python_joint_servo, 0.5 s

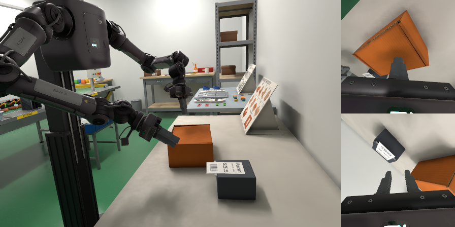R joints 7 58 -59 110 25 -33 5, 501 -223 946, 84 9 -54, -47 62 -63, 30. L joints 37 40 -49 99 -71 -28 89, 484 97 974, 20 -36 -91, 56 80 -20, 0. Torso joints 884. Base. Camera 676 -937 1224, -24 94 -23, 97 23 -7
right.servo_j([0.127, 1.015, -1.037, 1.914, 0.445, -0.584, 0.085])
right.gripper.move(0.030)
left.servo_j([0.642, 0.692, -0.846, 1.725, -1.236, -0.493, 1.559])
left.gripper.move(0.000)
torso.move(0.884)
base.move(0.000, 0.000, 0.000)

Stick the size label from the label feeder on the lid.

right.servo_j([0.238, 1.072, -1.043, 1.812, 0.317, -0.520, -0.108])
left.servo_j([0.768, 0.718, -0.954, 1.716, -1.278, -0.438, 1.403])
